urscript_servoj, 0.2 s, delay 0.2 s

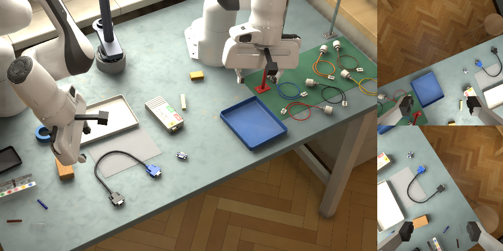R joints 4 -10 13 148 44 32 93, 505 -203 244, 17 40 -90, 93 -37 1, 80. L joints 41 -31 -34 156 -20 30 -169, 490 281 309, 35 -17 -92, -22 -97 10, 80. Camera 1518 -353 1492, -60 26 -76, 35 94 4
servoj([0.0699, -0.1802, 0.2288, 2.5906, 0.7674, 0.5595, 1.6197]) # right
rq_move(0) # right
servoj([0.7139, -0.5426, -0.6000, 2.7259, -0.3436, 0.5168, -2.9483]) # left
rq_move(0) # left

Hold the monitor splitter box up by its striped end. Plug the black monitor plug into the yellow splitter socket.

servoj([0.1666, -0.0408, 0.2800, 2.4670, 1.1301, 0.3920, 1.6317]) # right
servoj([0.5619, -0.4108, -0.2251, 2.7832, -0.5546, 0.5439, -2.4139]) # left
